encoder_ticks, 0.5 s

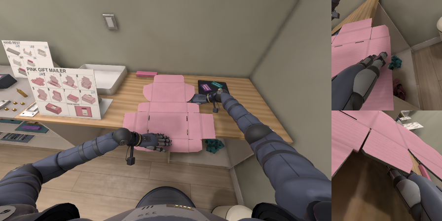R joints 55 25 -47 40 103 -61 -94, 688 -193 779, 26 20 -94, 19 95 25, 28, tips 55 104 74, 26 141 101, 4 153 102, -18 145 98, -39 121 88. L joints 30 46 -62 120 55 -53 -12, 371 69 767, 2 -4 -100, -30 95 -4, 29, tips 56 -104 74, 26 -143 97, 4 -153 102, -17 -145 97, -40 -121 88. Torso joints 666. Base. Head 0 49. Camera 128 0 1375, 66 0 -75, 0 -100 0
2672,2333,1510,2502,3224,1357,979,28,55,104,74,26,141,101,4,153,102,-18,145,98,-39,121,88,2386,2573,1347,3419,2670,1444,1911,29,56,-104,74,26,-143,97,4,-153,102,-17,-145,97,-40,-121,88,666,0,0,2048,2047,2601

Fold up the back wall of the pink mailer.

2657,2312,1525,2517,3218,1415,890,28,56,103,74,27,144,96,4,153,102,-17,144,98,-39,120,88,2419,2580,1365,3462,2695,1391,1944,29,56,-104,74,26,-143,97,4,-153,103,-18,-144,99,-40,-123,85,665,0,0,2048,2047,2601
